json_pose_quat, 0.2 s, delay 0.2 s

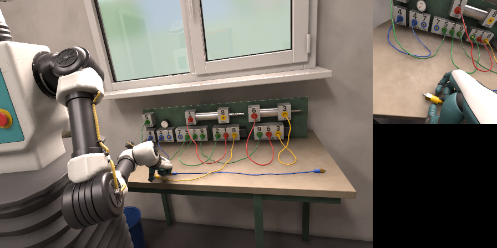R 262 -256 6, 18 31 -93, 87 -50 0, 15, tips 17 26 106, 17 68 108, 6 43 74, -10 40 66, -21 39 60. Base. Camera -542 -505 478, 95 10 -29, 6 -99 -14
{"arm": {"position": [0.262, -0.256, 0.006], "rotation": [0.093, -0.851, -0.491, -0.159], "gripper": 0.015, "thumb": [0.017, 0.026, 0.106], "index": [0.017, 0.068, 0.108], "middle": [0.006, 0.043, 0.074], "ring": [-0.010, 0.040, 0.066], "little": [-0.021, 0.039, 0.060]}, "base": [0.000, 0.000, 0.000]}

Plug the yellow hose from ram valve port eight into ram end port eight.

{"arm": {"position": [0.263, -0.256, -0.003], "thumb": [0.017, 0.025, 0.107], "index": [0.018, 0.068, 0.108]}}
